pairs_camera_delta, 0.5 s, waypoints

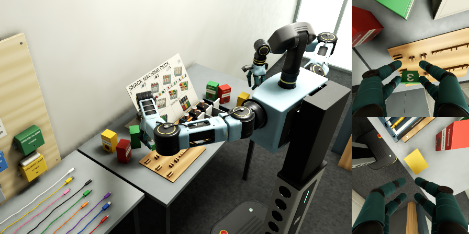R 417 -167 1777, -1 78 63, -32 -60 74, 16, tips 18 -16 131, 19 16 131, -19 16 131, -19 -16 131. L -105 114 1522, 11 85 52, 79 -39 48, 33, tips 19 25 131, 19 -25 131, -19 -27 131, -19 26 132. Base. Camera 1948, 1 -78 -63

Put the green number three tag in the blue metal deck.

R: position x=+0 y=+0 z=+0 rotation rx=-0.1 ry=+0.0 rz=+0.0 grip=+1 thumb thumb_x=+0 thumb_y=-1 thumb_z=+0 index index_x=+0 index_y=+0 index_z=+0 middle middle_x=+0 middle_y=+0 middle_z=+0 ring ring_x=+0 ring_y=-1 ring_z=+0 | L: position x=+103 y=-65 z=+26 rotation rx=-1.8 ry=+32.5 rz=+22.8 grip=-1 thumb thumb_x=+0 thumb_y=+0 thumb_z=+0 index index_x=+0 index_y=+0 index_z=+0 middle middle_x=+0 middle_y=+7 middle_z=-2 ring ring_x=+0 ring_y=-6 ring_z=-2 | base forward=+0 left=+0 turn_left=+0.0
